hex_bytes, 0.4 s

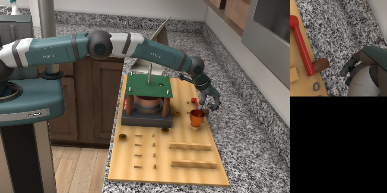R 308 595 962, 1 98 -21, 89 9 45, 26, tips 16 17 107, 17 72 108, 6 44 75. Base. Camera 1556, 4 49 87, 100 -8 0

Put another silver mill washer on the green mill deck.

7F77BD8307CC89F922D507F27FD7F88027D97F77FF8097F0800800800
